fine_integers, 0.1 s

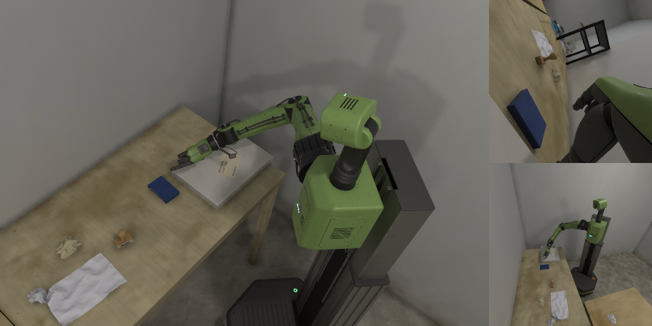R 442 -469 103, 64 -18 -75, 61 71 35, 66, tips 15 -8 124, 15 101 125, 6 44 74, -10 40 66. Camera 498 703 1498, -16 -64 -75, -99 12 12
44227,-46896,10345,9801,22098,1291,6569,1475,-809,12394,1450,10134,12506,644,4386,7405,-964,4029,6562

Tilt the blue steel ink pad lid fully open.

46279,-45428,9892,10178,20925,-205,6551,1484,-758,12398,1458,10072,12511,645,4349,7330,-962,4029,6572
